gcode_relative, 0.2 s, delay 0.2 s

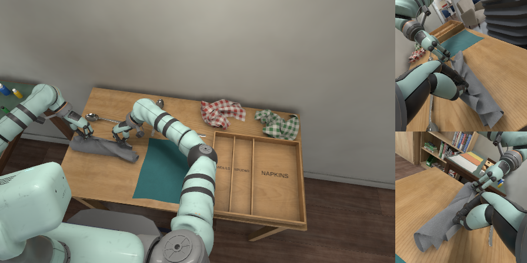R 447 73 67, -33 1 -94, 0 100 1, 0, tips 10 45 100, 17 34 101, 3 48 106. L 449 230 70, -33 0 -94, 0 100 -1, 0, tips 11 -42 100, 17 -45 105, 2 -48 106. Base. Camera 56 -245 985, 47 3 -88, 13 -99 3

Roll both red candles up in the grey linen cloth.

T1 G91 G1 X4.2 Y-0.4 Z-10.8 A0.3 B2.3 C0.1 S0.0
T2 G91 G1 X5.1 Y0.1 Z-11.7 A0.0 B2.4 C0.0 S0.0
